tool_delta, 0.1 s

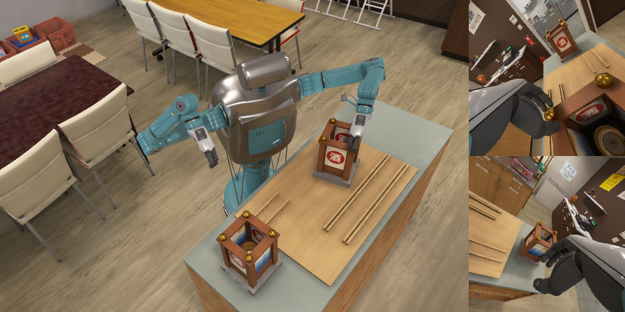R -181 945 884, 1 100 0, 42 0 -91, 35, tips 15 22 124, 24 72 125, 7 71 125. L 378 1047 1008, 1 100 0, 34 -1 94, 29, tips 15 -25 124, 24 -69 125, 7 -70 125. Base. Camera 2101, -7 73 68, 100 10 0

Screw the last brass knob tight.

R500500501500500500501t500500500i500500500m500500500 L501499500500501444502t500501500i500499500m500499500 B500500500
